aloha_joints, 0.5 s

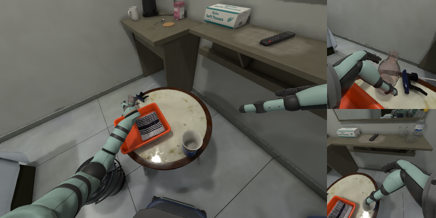R joints -7 141 78 138 -115 97 -41, 444 -106 966, 46 53 -71, 57 -79 -22, 81, tips 13 -10 103, 18 89 104, 3 90 105. L joints 41 24 -3 81 -10 -74 153, 699 392 573, 80 1 -60, 2 -100 0, 81, tips 13 11 103, 18 -89 104, 4 -90 105. Torso joints 56. Camera 296 22 1120, 56 21 -80, 22 -97 -10
[0.715, 0.427, -0.057, 1.406, -0.171, -1.290, 2.677, 1.00, 0.013, 0.011, 0.103, 0.018, -0.089, 0.104, 0.004, -0.090, 0.105, -0.128, 2.461, 1.370, 2.409, -2.006, 1.699, -0.709, 1.00, 0.013, -0.010, 0.103, 0.018, 0.089, 0.104, 0.003, 0.090, 0.105, 0.056]

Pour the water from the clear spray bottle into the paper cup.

[0.764, 0.426, -0.072, 1.300, -0.205, -1.234, 2.698, 1.00, 0.013, 0.011, 0.103, 0.018, -0.089, 0.104, 0.004, -0.090, 0.105, -0.129, 2.461, 1.370, 2.409, -2.006, 1.699, -0.709, 1.00, 0.013, -0.010, 0.103, 0.018, 0.089, 0.104, 0.003, 0.090, 0.105, 0.056]
